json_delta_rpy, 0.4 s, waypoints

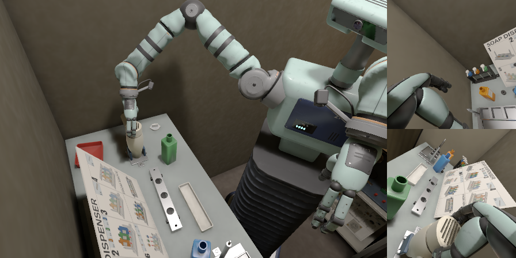R 268 -590 164, 0 -1 -100, 86 51 0, 52, tips 13 7 105, 17 72 105, 3 72 105. L 467 -36 439, 0 0 -100, -100 0 0, 81, tips 13 10 103, 18 -89 104, 3 -89 105. Base. Camera 749 -174 767, -68 -25 -69, -43 90 9

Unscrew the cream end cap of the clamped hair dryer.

{"right": {"position": {"x": -0.3, "y": -0.4, "z": 0.7}, "rotation": {"roll": 0.3, "pitch": 0.4, "yaw": 30.8}, "grip": 0.46, "thumb": {"thumb_x": 1.3, "thumb_y": 27.6, "thumb_z": -5.0}, "index": {"index_x": -0.7, "index_y": -18.1, "index_z": -2.0}, "middle": {"middle_x": 1.1, "middle_y": -11.0, "middle_z": -2.0}}, "left": {"position": {"x": -0.1, "y": 0.4, "z": 0.1}}, "base": {"forward": -0.1, "left": 0.0, "turn_left": 0.0}}
